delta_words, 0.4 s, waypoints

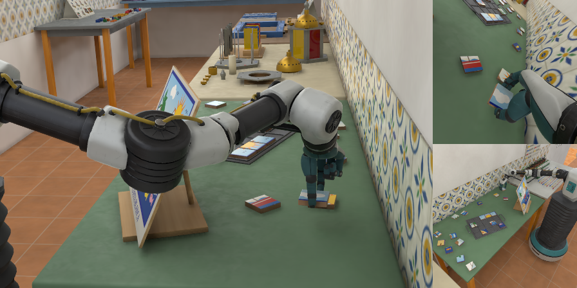R 176 475 1121, 0 100 0, 26 0 97, 51, tips 15 14 124, 23 80 125, 7 80 125, -10 41 58, -21 39 53. Base. Camera 1341, -1 31 95, 100 4 0

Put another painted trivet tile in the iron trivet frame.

R left 26 up 6 near 22 tipaway 1 ccw 17 close 15t501513498i499493499m499492498r500502498l500501499 B500500500
